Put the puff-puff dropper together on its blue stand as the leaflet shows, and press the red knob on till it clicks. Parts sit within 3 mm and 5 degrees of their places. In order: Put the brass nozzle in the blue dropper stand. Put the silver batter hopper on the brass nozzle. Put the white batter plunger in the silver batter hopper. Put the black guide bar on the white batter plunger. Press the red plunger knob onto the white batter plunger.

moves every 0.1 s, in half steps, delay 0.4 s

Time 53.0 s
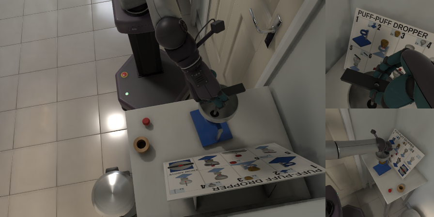C566 R533664333546588514527501404022t515529624i523565625m506566625r490543556l478542551e474589431

R496534501t503513497
R497522503
R496512501
hold
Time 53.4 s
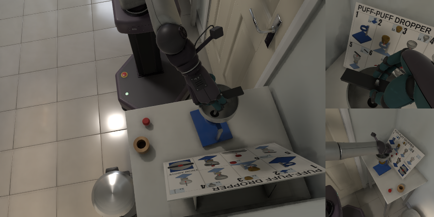C566 R533670333546588514527501404022t515529624i523565625m506566625r490543556l478542551e474590429

hold
hold
Rt501510497i500494498m499496498
Rt500503499i500498499m500499499
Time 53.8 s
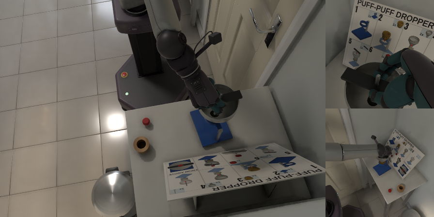C566 R532674333546588514527501404022t516529624i523565626m506565625r490543556l478542551e474591428

Rt500499500i500501500m500501500
Rt500497500i499503500m500503500
Rt500495500i500505500m500505500
Rt500492500i500507500m500508500r500498503l501498502
Rt499495500i500505500m500505501r500497504l500499503
